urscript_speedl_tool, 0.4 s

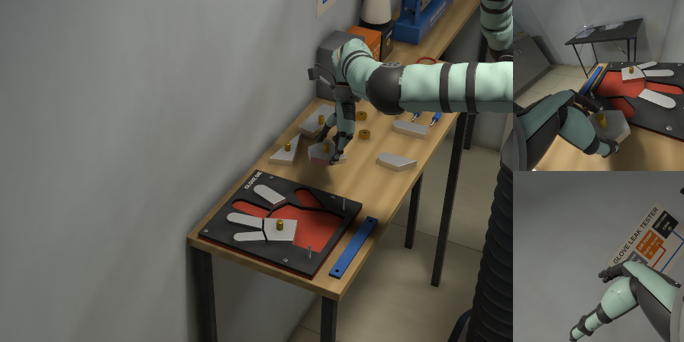R 293 614 1605, -90 -17 -41, -42 5 91, 81, tips 13 -10 103, 18 89 104, 3 89 105. L 134 1006 1404, -45 89 -1, -34 -17 93, 36, tips 13 -7 105, 12 -73 105, 6 -37 53. Base. Camera 1096, -1 60 80, 100 2 0

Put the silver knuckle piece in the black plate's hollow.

speedl(in_tool([0.000, 0.000, 0.000, 0.00, 0.00, 0.00]), a=5) # right
rq_move(0) # right
set_thumb([0.000, 0.000, 0.000]) # right
set_index([0.000, 0.000, 0.000]) # right
set_middle([0.000, 0.000, 0.000]) # right
speedl(in_tool([0.043, -0.023, 0.007, 0.24, 0.31, -1.29]), a=5) # left
rq_move(190) # left
set_thumb([0.000, 0.000, 0.000]) # left
set_index([0.000, 0.000, 0.000]) # left
set_middle([0.000, 0.000, 0.000]) # left
set_base([0.000, 0.000, 0.000])
